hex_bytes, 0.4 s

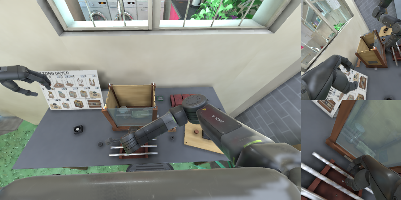R -98 671 195, 1 99 -14, -4 14 99, 20, tips 15 29 125, 24 64 125, 6 65 125, -10 40 66, -21 39 59. L -458 340 298, 16 98 12, -78 20 -59, 40, tips 15 -19 124, 24 -74 126, 6 -74 125, -10 -40 66, -22 -39 60. Base. Head -2 54. Camera 713, 0 81 59, 100 0 0

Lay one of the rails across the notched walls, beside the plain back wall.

803815897800800800C93800800800800800800800800800800800800800800800800800800800800800967800800800800800800800800800800800800800800800800800800800800
